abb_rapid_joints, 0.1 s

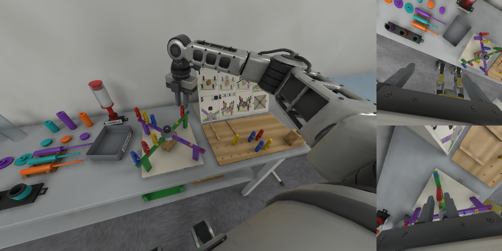R joints 86 35 -81 80 86 -97 -80, 524 -188 165, 0 0 -100, -82 -57 0, 24. L joints 142 37 -116 79 -52 105 -142, 437 230 425, 0 0 -100, 0 -100 0, 110. Torso joints 381. Base. Head -24 45. Camera 114 -33 476, 65 -29 -71, -41 -91 0
T_ROB_R: MoveAbsJ [86.4,34.5,-80.5,79.7,85.6,-96.7,-80.2], vmax, fine, tool0;
T_ROB_R: g_MoveTo 24.3;
T_ROB_L: MoveAbsJ [141.9,36.7,-116.3,79.0,-52.2,105.4,-142.2], vmax, fine, tool0;
T_ROB_L: g_MoveTo 110.0;
Set_torso [380.6];
Set_base [0.0,0.0,0.0];
Set_head [-24.0,44.9];

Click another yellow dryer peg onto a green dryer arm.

T_ROB_R: MoveAbsJ [89.5,35.5,-78.5,80.7,87.6,-100.9,-78.4], vmax, fine, tool0;
Set_base [0.1,0.0,0.0];
